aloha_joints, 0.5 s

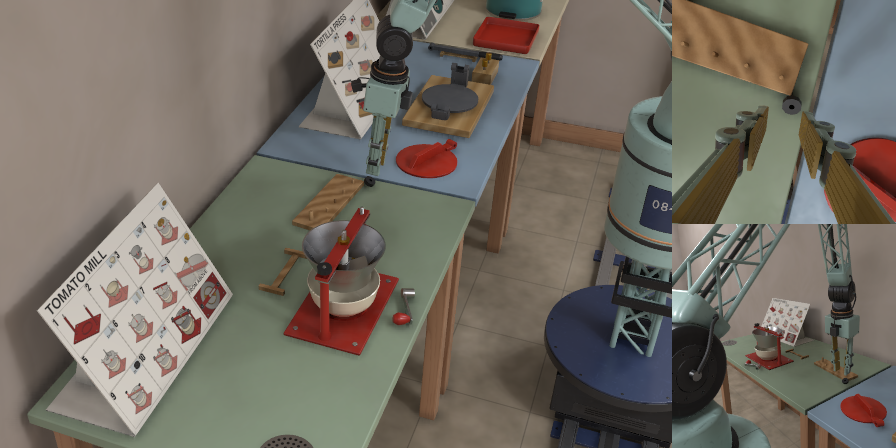R joints 73 43 112 -2 19 14, 251 -713 85, 2 -9 -100, -100 -9 -1, 42. Torso joints 121. Base. Camera 2058 -108 1270, -75 -30 -59, -37 93 0
[1.266, 0.757, 1.958, -0.030, 0.332, 0.244, 0.24, 0.121, 0.000, 0.000, 0.000]

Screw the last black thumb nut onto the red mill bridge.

[1.272, 0.763, 1.965, -0.093, 0.310, 0.322, 0.24, 0.121, 0.000, 0.000, 0.000]
